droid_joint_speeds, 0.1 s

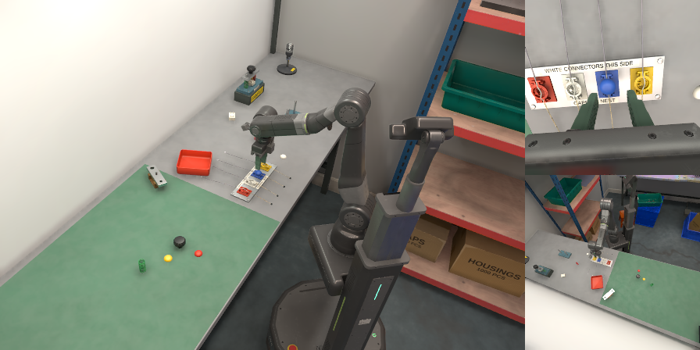R joints -55 22 91 0 67 4, 361 311 66, 0 0 -100, 77 -64 0, 40. Torso joints 397. Base. Camera -987 702 1228, 72 -22 -66, -22 -97 8

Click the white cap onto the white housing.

[0.46, -0.13, -0.10, 0.00, 0.24, -0.46, 0.63, -0.001, 0.000, 0.000, 0.00]
